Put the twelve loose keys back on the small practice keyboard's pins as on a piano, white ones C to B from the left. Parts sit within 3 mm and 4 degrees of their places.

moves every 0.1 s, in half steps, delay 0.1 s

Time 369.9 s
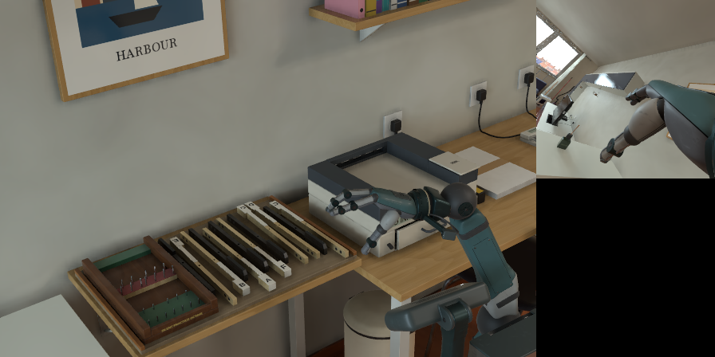C527 R530700581419554477445416496096t515488623i521606624m504606625e616780605

hold
R500498500
R500494500e500494500
R500486500e502486500
R500478500e502478500
R500472500e502472500
R500466500e502466500
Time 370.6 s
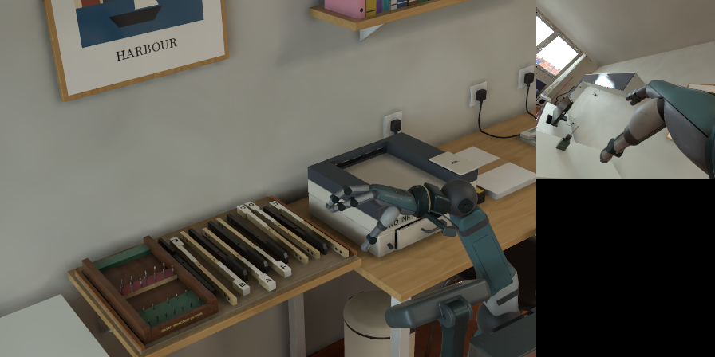C527 R530698581419554477445416496096t515488623i521606624m504606625e615778605

R500460500e502460500
R500454500e496456500
R500448500e486454497
R500444500e478452496
R500452500e492454497
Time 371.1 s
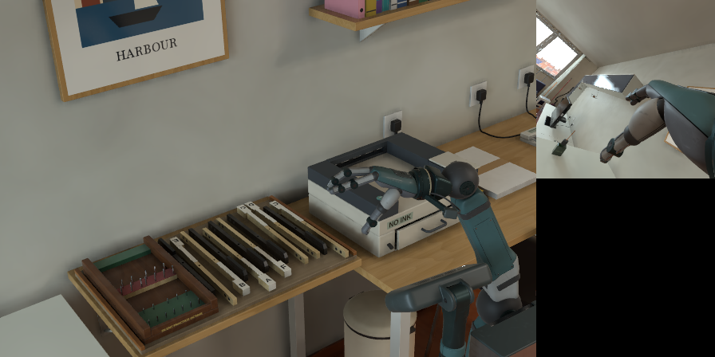C527 R530687581419554476445416496096t515488623i521606624m504606625e614768604

R500454500e498456500
R502456500e502456500
R498456500e500456500
R500456500e502456500
R500456500e500456500
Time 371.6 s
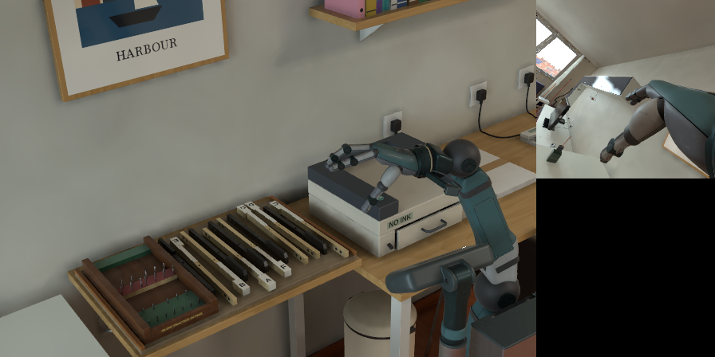C527 R530675581419554476445416496096t515488623i521606624m504606625e612756604

R500456500e502456500
R500456500e500456500
R500456500e502456500
R500454500e498456500
R500456500e502456500
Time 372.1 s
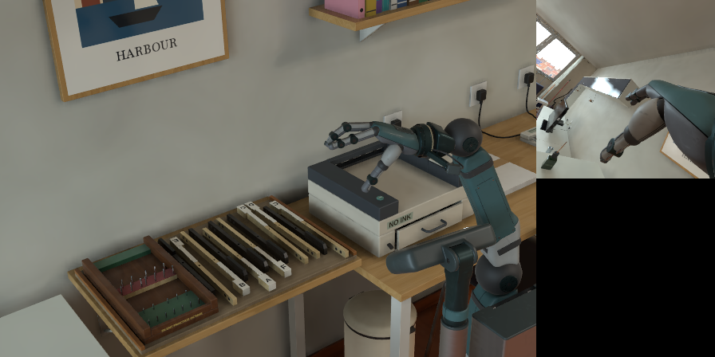C527 R529664581419554476445416496096t515488623i521606624m504606625e612745604

R500458500e504456500
R502458500e506458501
R502454500e496456500
R500454500e496456500
R498456500e500456500
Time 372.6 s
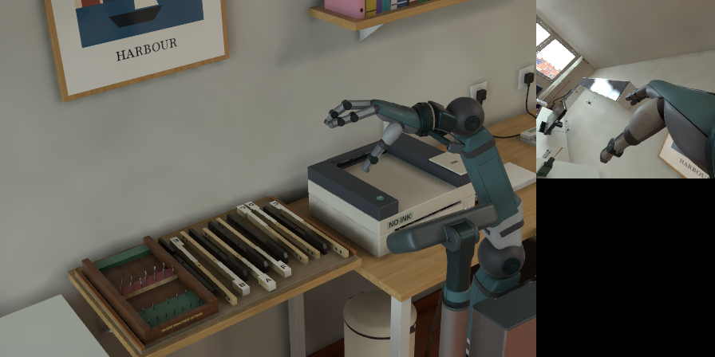C527 R530652581419554476445416496096t515488623i521606624m504606625e612733604

R500458500e506456501
R500458500e506458501
R500454500e498456500
R500456500e500456500
R500454500e498456500
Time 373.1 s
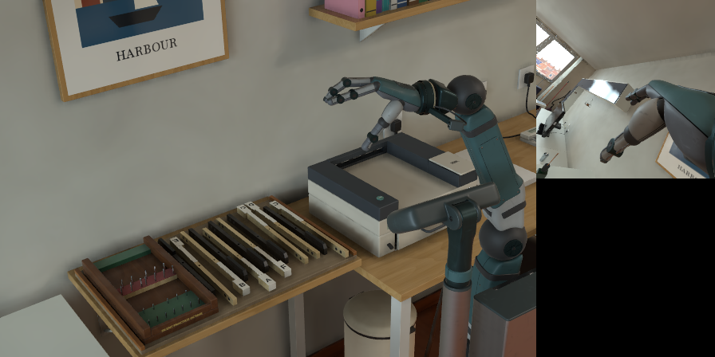C527 R529641581419554476445416496096t515488623i521606624m504606625e612722604

R502456500e502456500
R500456500e500456500
R500458500e504458500
R500456500e502456500
R500456500e502456500
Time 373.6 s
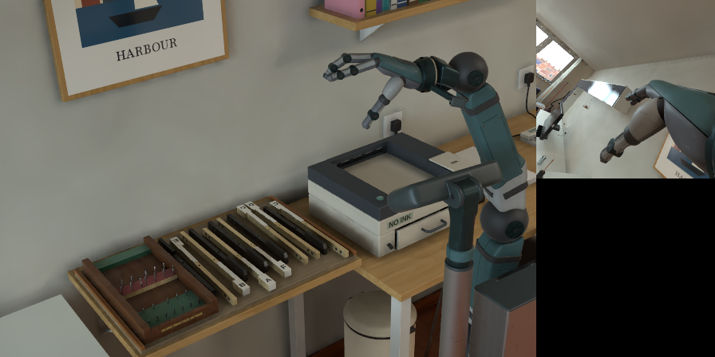C527 R529630581419554476445416496096t515488623i521606624m504606625e612711604

R500454500e496454500
R500456500e498456500
R500458500e504458500
R500458500e506458501
R500456500e502456500
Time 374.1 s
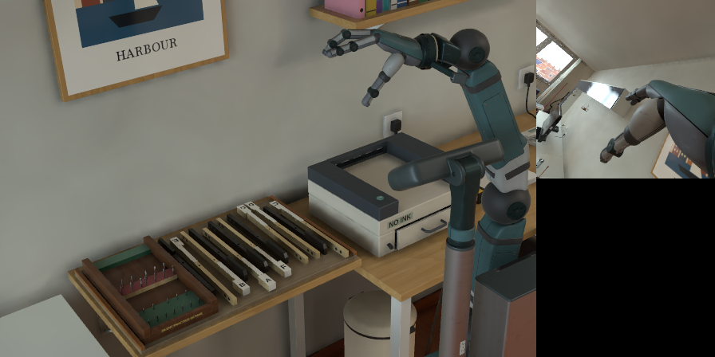C527 R529619581419554476445416496096t515488623i521606624m504606625e612700604

R500456500e500456500
R500456500e498456500
R502456500e498456500
R500458500e504458500
R500464500e516458504
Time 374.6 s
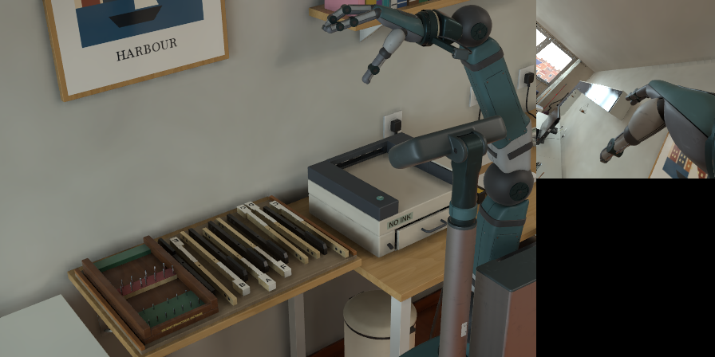C527 R530608581419554476445416496096t515488623i521606624m504606625e612689604

R500472500e523464506
R502478502e516474504
R500486500e504484500
R500492500
hold
